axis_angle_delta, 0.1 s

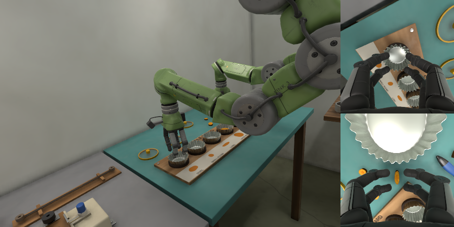R 550 -273 42, 4 -4 -100, -77 -64 0, 26, tips 19 -21 130, 18 20 130, -18 20 131, -18 -20 131. L 420 217 68, 0 0 -100, 92 -38 0, 34, tips 19 26 147, 18 -25 147, -18 -25 147, -18 25 146. Base. Camera -82 623 413, 74 -60 -30, -66 -74 -15

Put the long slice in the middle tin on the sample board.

right gripper: 2.3; thumb: 0.0 0.1 0.0; index: 0.0 -0.1 0.0; middle: 0.0 -0.1 0.0; ring: 0.0 0.1 0.0
left position: 0.0 0.0 0.0; gripper: 3.5; index: 0.0 0.0 0.0; middle: 0.0 0.0 0.0; ring: 0.0 0.1 0.0
base: 0.0 0.0 0.0
